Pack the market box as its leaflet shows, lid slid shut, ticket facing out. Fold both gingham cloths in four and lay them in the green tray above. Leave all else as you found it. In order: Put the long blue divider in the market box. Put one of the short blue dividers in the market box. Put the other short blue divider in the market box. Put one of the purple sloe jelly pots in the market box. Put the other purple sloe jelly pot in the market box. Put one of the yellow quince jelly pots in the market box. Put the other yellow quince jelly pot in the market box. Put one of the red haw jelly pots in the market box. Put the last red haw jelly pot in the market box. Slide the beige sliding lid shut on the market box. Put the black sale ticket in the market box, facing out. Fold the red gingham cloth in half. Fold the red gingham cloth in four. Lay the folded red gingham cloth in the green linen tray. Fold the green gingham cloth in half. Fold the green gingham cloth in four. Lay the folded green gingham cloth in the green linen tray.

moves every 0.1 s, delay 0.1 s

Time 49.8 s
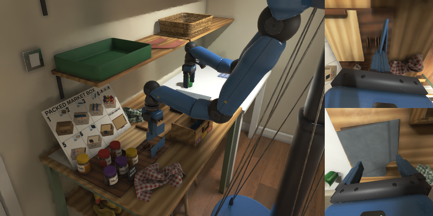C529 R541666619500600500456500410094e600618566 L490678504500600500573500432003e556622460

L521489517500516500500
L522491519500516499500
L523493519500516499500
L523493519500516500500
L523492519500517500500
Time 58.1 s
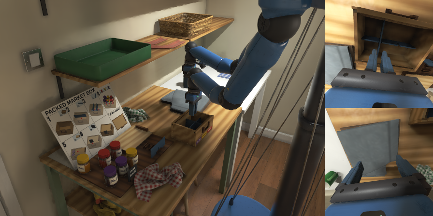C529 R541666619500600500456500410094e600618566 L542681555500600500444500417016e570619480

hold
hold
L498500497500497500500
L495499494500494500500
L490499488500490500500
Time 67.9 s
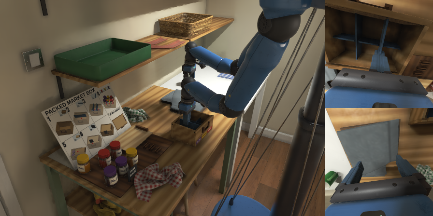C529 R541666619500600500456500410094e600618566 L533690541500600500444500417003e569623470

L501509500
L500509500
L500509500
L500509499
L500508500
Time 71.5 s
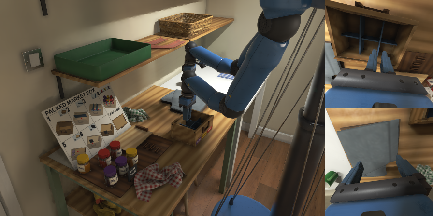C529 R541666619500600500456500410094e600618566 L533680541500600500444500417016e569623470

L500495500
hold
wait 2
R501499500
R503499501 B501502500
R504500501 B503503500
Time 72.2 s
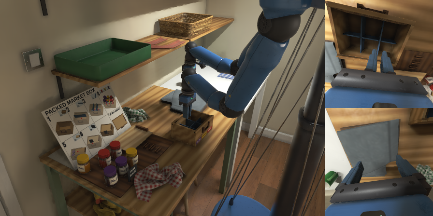C529 R542666619500600500456500410094e600618566 L533678541500600500444500417016e569623470

R505500501 B504504500
R506500502 B505505500
R507500503 B505507500
R509500504 B506508500
R511500504 B507509500
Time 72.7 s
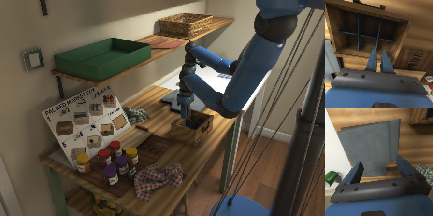C529 R542666619500600500456500410094e599619564 L530678540500600500444500417016e566623469

R512499504 B508509500
R511499505 B508510500
R512500506 L500500500 B509511500
R514500506 B510511500
R514500505 B510511500
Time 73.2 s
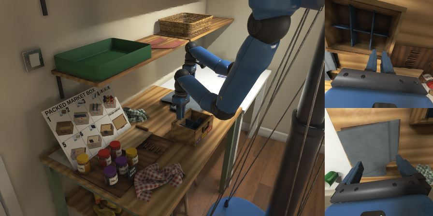C529 R542666619500600500456500410094e596620561 L523678537500600500444500417016e560623466

R514500506 B510512500
R515500506 B510513500
R515499506 B510512500
R514499506 B510512500
R515500506 B510512500
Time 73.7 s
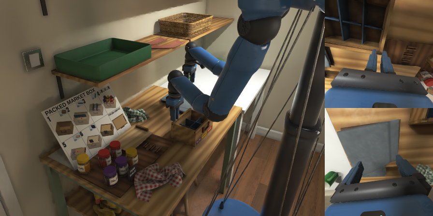C529 R542666619500600500456500410094e592621558 L515678534500600500444500417016e552623462

R515500506 B510512500
R514500505 B510511500
R513500505 B510511500
R512500505 B509511500
R511499505 B508510500
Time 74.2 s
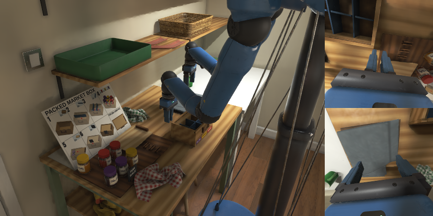C529 R542666619500600500456500410094e587622555 L508678530500600500444500417016e544623459

R511499504 B507509500
R510500504 B506508500
R509500504 B505506500
R507500503 B505505500
R506500502 B504505500
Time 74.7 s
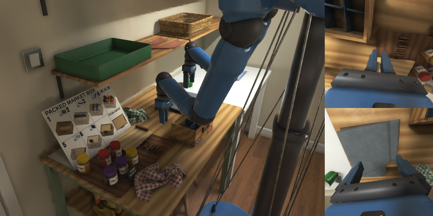C529 R542665619500600500456500410094e583622552 L502678528500600500444500417016e538623457

R504500502 B503504500
R502499501
R501499500
hold
hold
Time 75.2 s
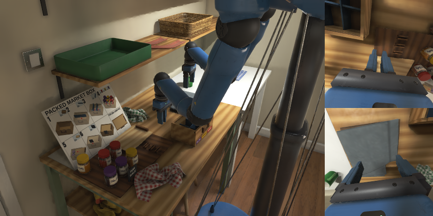C529 R541665619500600500456500410094e582622552 L500678527500600500444500417016e537623456

hold
hold
hold
L497500495500499500507
L494500490500497500513
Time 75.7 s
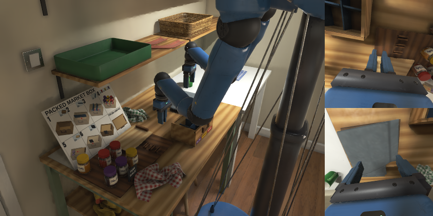C529 R542666619500600500456500410094e582622552 L500678527500600500444500417016e537623456

L489499482500495500500
L484499475500493500520
L480500470500491500500
L479500468500490500507
L479500467500491500500
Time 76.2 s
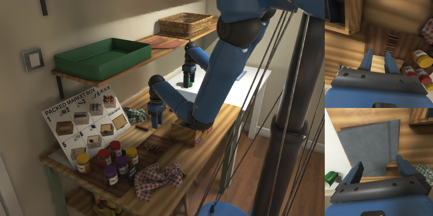C529 R542666619500600500456500410094e582622552 L493678516500600500454500411036e537625449

L479500467499491500506
L479500468499491500500
L479500468500490500507
L479500468500490501500
L479500468499491501507
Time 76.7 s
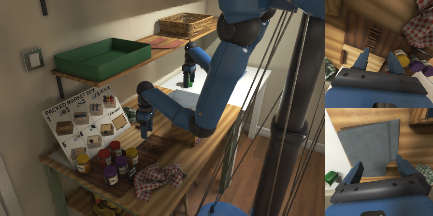C529 R542666619500600500456500410094e582622552 L481678498501600500471501404056e537627441

L479500467499491500500
L478499468500491500503
L479500469500491500500
L479501469499491501500
L480503470499492501500
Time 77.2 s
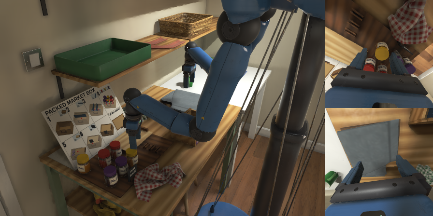C529 R542665619500600500456500410094e582622552 L470678480501600501488501401066e536627436

L482505472500493500500
L484507476500494500500
L486509480500495500500
L490507486500497501500
L494504491499498501500
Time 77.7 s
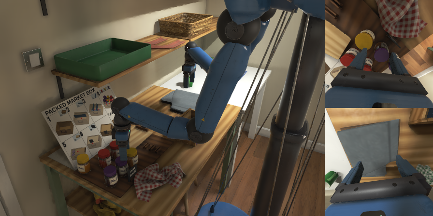C529 R542665619500600500456500410094e582622552 L460681465501600501501501400066e533627434

L498502495499499500500
hold
hold
hold
L500501500500500500496
L500503501
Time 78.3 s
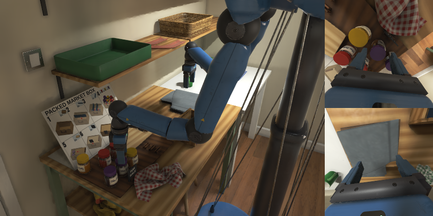C529 R542666619500600500456500410094e582622552 L459683462500600500503500400066e533627433

L500507501
L500509501500500500506
L500510500
L500510500
L501507500
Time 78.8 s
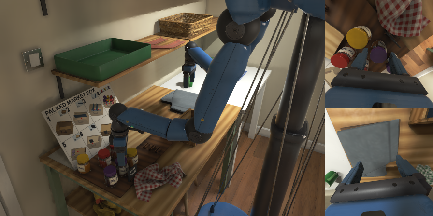C529 R542666619500600500456500410094e582622552 L458687463500600500503500400062e533627434

L500504500
L500502500
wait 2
L500500500500500500460
L500500500500500500460
L500500500500500500460
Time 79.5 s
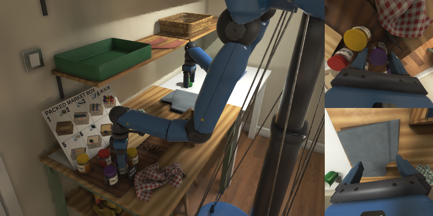C529 R542666619500600500456500410094e582622552 L458689463500600500503500400062e533627434

hold
L501499500500500500460
L501499500500500500490
L500499500500500500490
L500499500500500500490
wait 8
L500495499
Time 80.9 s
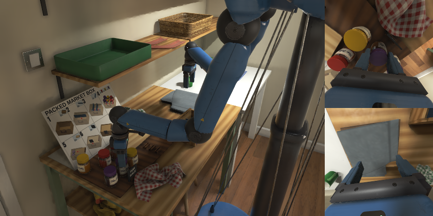C529 R542666619500600500456500410094e582622552 L459689463500600500503500400049e533627434

L500490499
L501484500
L501478501
L501471501
L501467502
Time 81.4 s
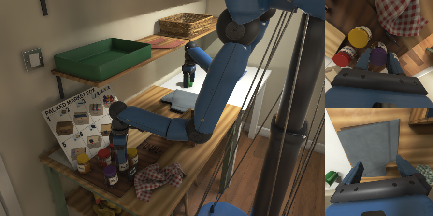C529 R541666619500600500456500410094e582622552 L459683463500600500503500400049e533627434

L504469505
L508473509500499500500
L513480517
L519487524500499500500
L524493528500498500500
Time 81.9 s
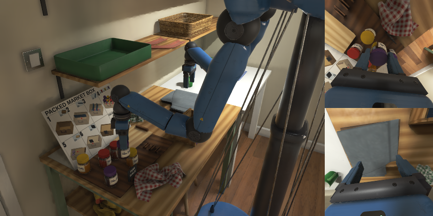C529 R541665619500600500456500410094e582622552 L462667468500600500504500400049e533627435

L526496530500498500500
L526497530500498500500
L526496531501498500500
L526496531501498500500
L526497530500498500500
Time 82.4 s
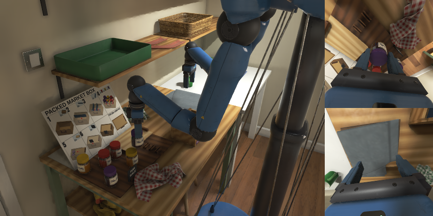C529 R542666619500600500456500410094e582622552 L476665484500600500507500400049e537627437

L527497529500498499500
L528497529501498499500
L529498528
L530499528500499500500
L530499528500498500500
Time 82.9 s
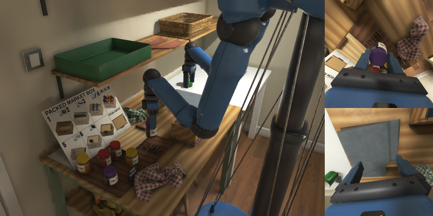C529 R541666619500600500456500410094e582622552 L493664502500600500511500401049e540627442

L530498527
L529498527501499500500
L529499527
L530499527500499500500
L530498528500498499500
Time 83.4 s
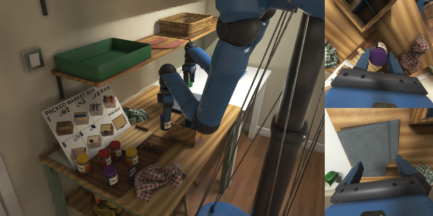C529 R542666619500600500456500410094e582622552 L508664517500600500513500401049e542626447

L529498528
L529499527501499500500
L527500525501498500500
L523502521
L516506514
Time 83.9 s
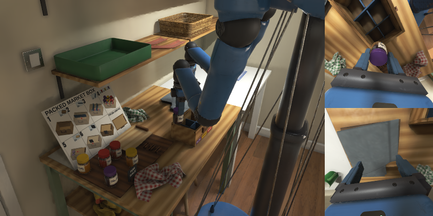C529 R542666619500600500456500410094e582622552 L524664532500600500517500401049e544623457

L509510507500500500500
L503509503
L501506501
hold
L500500499
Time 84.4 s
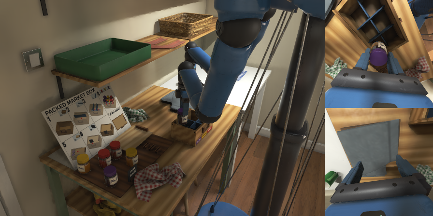C529 R542666619500600500456500410094e582622552 L528668536500600500517500401049e545622459

hold
hold
L500501500
L500504500
L500508499
L500510499
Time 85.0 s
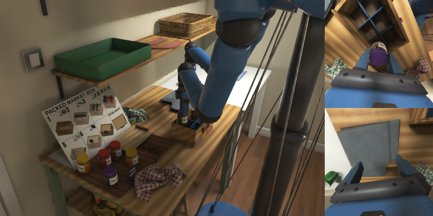C529 R542666619500600500456500410094e582622552 L528670536500600500517500401049e545623459

L500512500
L500513500
L500513500
L500513499
L500513500
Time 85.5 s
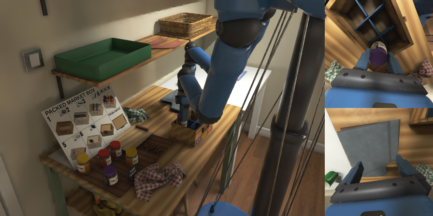C529 R542666619500600500456500410094e582622552 L528677536500600500517500401049e545623458

L501513500
L501512500
L500511500
L500510499
L500510500
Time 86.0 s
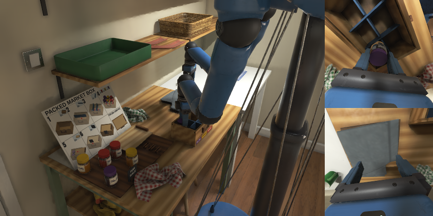C529 R542666619500600500456500410094e582622552 L528685536500600500517500401049e545623458

L500509500
L500505500
L500503500
L500502500
hold
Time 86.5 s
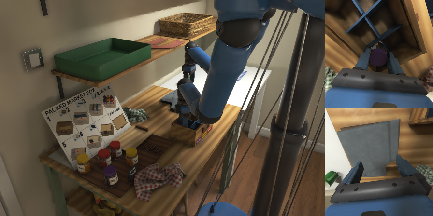C529 R542666619500600500456500410094e582622552 L528689536500600500517500401049e545623458

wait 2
L500499499500500500514
L500499499500500500505
hold
L501500500
hold
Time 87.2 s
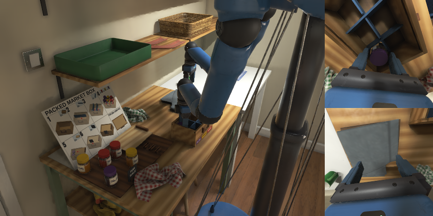C529 R542666619500600500456500410094e582622552 L528689536500600500517500401060e545623458

L500500500
hold
hold
L500498499
L500495499
L500491500
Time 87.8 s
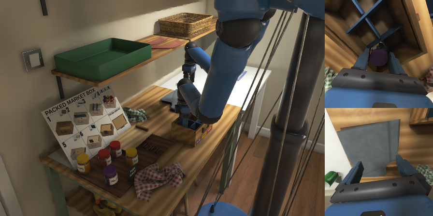C529 R542666619500600500456500410094e582622552 L528689536500600500517500401054e545623458

L500487500
L500484500
L500482500
L500484500
L501489500
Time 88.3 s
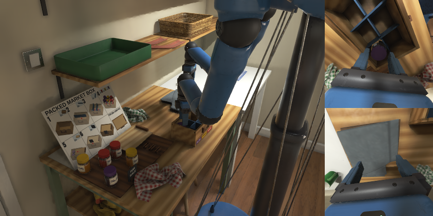C529 R542666619500600500456500410094e582622552 L528682536500600500517500401054e545623458

L501494500
hold
hold
hold
hold
L495500495500502500504
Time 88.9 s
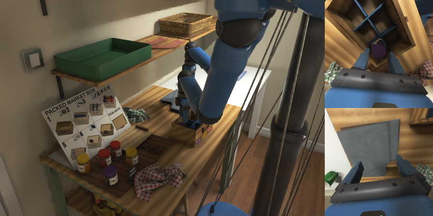C529 R542666619500600500456500410094e582622552 L528679536500600500517500401054e545623458

L489500489500505500500
L482500481500510500500
L476500475500514500503
L473500471500515500500
L471500470500516500500
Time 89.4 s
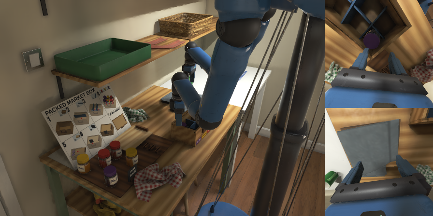C529 R542666619500600500456500410094e582622552 L519679527500600500500500400058e544625452

L470501470500516500500
L471501470500516501500
L471500469499517501503
L470500469499517500500
L470500469500516500500
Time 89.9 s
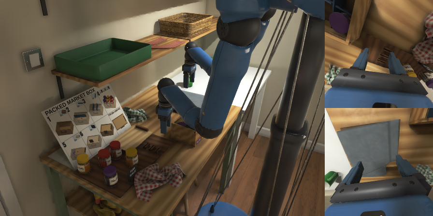C529 R542666619500600500456500410094e582622552 L503679510500600500468500405057e543627442

L471500470500516501503
L471500470499517501500
L471501470499517500500
L470500470500516500500
L470500470500516501500
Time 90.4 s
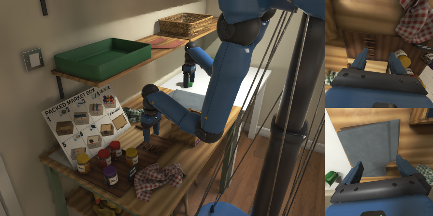C529 R542665619500600500456500410094e582622552 L487679492501600500440501420060e542628436

L470500470500517501505
L470500469499517501500
L470500470499516501500
L471500470500516500503
L471500470500517500500
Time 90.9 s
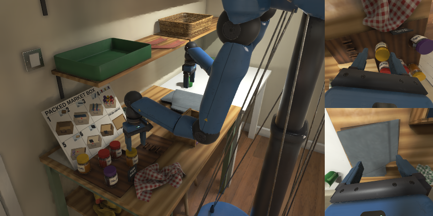C529 R542665619500600500456500410094e582622552 L470679475500600500418500443065e539628434

L470500470499517501500
L470500470499516501500
L471501470500515500500
L474502471500512500500
L478504474499509501500
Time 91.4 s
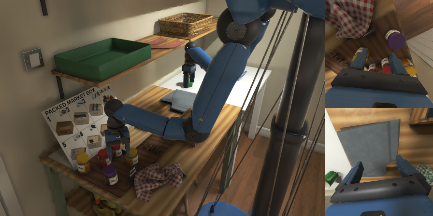C529 R542666619500600500456500410094e582622552 L454680458501600501405501470063e531626433

L483508479499505501500
L488511484500502500503
L494514491
L497514496
L499510498499500501496
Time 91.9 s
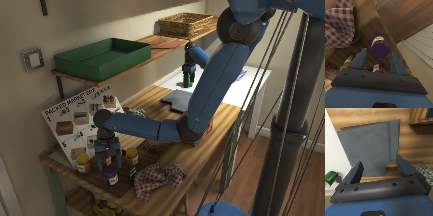C529 R542665619500600500456500410094e582622552 L447686449501600500403501477066e525625432

L500507500
hold
L500500500500500500506
hold
hold
